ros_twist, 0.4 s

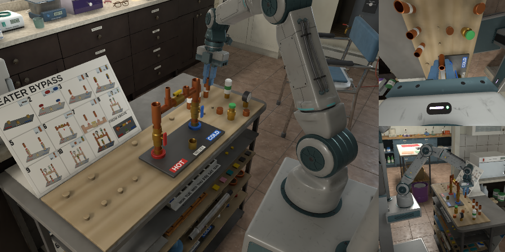R 522 -243 161, 2 17 -99, -99 11 0, 15. Base. Camera 55 705 696, 41 -71 -58, -86 -51 2

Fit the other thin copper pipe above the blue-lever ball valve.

twist: {linear: {x: -0.003, y: 0.126, z: 0.192}, angular: {x: 0.00, y: 0.00, z: 0.00}}
gripper: {position: 0.000}
cmd_vel: {linear: {x: 0.000, y: 0.000}, angular: {z: 0.000}}
